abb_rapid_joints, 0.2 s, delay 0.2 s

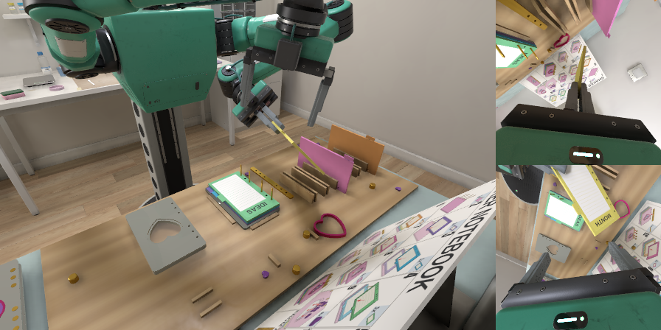R joints 112 7 -103 56 -64 104 -77, 683 -46 283, -14 -10 -99, 81 56 -17, 110. L joints 102 26 -114 131 17 -94 68, 573 61 177, 95 -3 -31, 24 70 68, 4. Torso joints 547. Base. Camera 996 -348 449, -67 50 -55, 60 80 0
T_ROB_R: MoveAbsJ [112.3,7.4,-103.1,55.8,-64.4,103.8,-77.3], vmax, fine, tool0;
T_ROB_R: g_MoveTo 110.0;
T_ROB_L: MoveAbsJ [102.0,25.6,-113.6,130.7,17.3,-94.3,68.1], vmax, fine, tool0;
T_ROB_L: g_MoveTo 4.3;
Set_torso [547.4];
Set_base [0.0,0.0,0.0];

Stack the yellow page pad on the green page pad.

T_ROB_L: MoveAbsJ [108.9,22.5,-125.9,131.2,4.6,-89.5,53.7], vmax, fine, tool0;
T_ROB_L: g_MoveTo 0.0;
Set_torso [546.5];
Set_base [0.0,-0.1,0.0];
